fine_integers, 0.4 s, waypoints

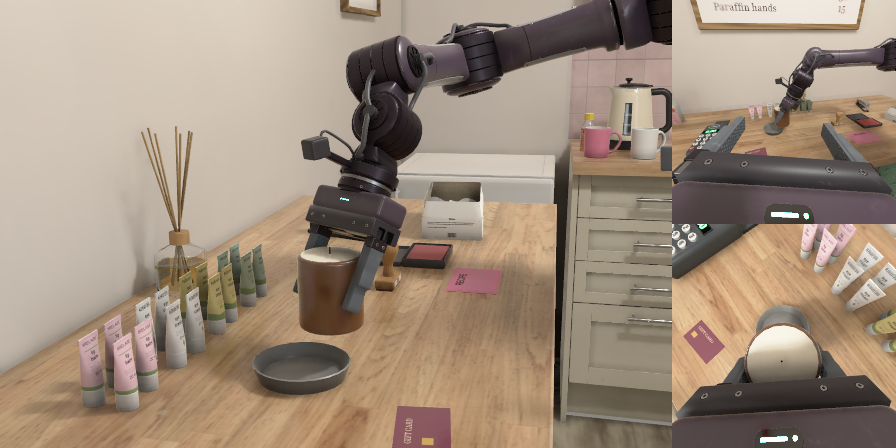R 654 -212 88, 47 11 -88, 23 -97 0, 75. L 435 71 258, 57 -82 -9, -82 -56 -12, 110. Camera 1051 531 361, -47 -85 -22, -87 49 -2
65379,-21174,8766,-29690,-3447,-7584,7474,43477,7059,25763,16956,-10209,16582,11000

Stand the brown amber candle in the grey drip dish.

69945,-19514,7528,-29544,-3841,-7673,5989,43498,7151,25745,16934,-10209,16595,11000
